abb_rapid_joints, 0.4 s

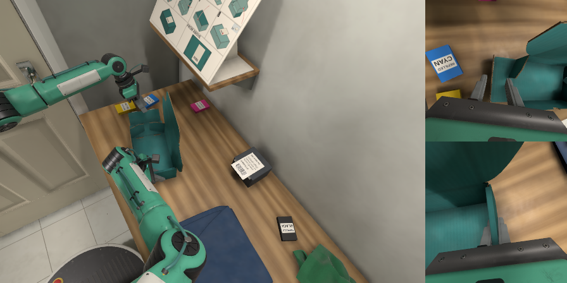R joints 47 -10 -102 66 19 -86 115, 493 146 24, 52 -21 -82, -37 -93 1, 9. L joints 15 35 -4 79 55 -79 -28, 602 441 96, 26 -33 -91, -44 -88 19, 39. Torso joints 831. Base. Camera 330 -204 803, 46 37 -81, 75 -64 13
T_ROB_R: MoveAbsJ [46.9,-10.4,-102.4,66.2,18.6,-86.0,115.3], vmax, fine, tool0;
T_ROB_R: g_MoveTo 9.0;
T_ROB_L: MoveAbsJ [15.3,35.0,-4.4,79.1,55.1,-79.2,-28.3], vmax, fine, tool0;
T_ROB_L: g_MoveTo 38.6;
Set_torso [830.9];
Set_base [0.0,0.0,0.0];

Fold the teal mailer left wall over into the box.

T_ROB_R: MoveAbsJ [46.4,-10.8,-103.9,65.1,17.1,-86.2,116.1], vmax, fine, tool0;
T_ROB_R: g_MoveTo 0.0;
T_ROB_L: MoveAbsJ [10.7,30.2,-1.3,74.6,54.8,-64.5,-38.1], vmax, fine, tool0;
Set_base [0.0,0.1,0.0];
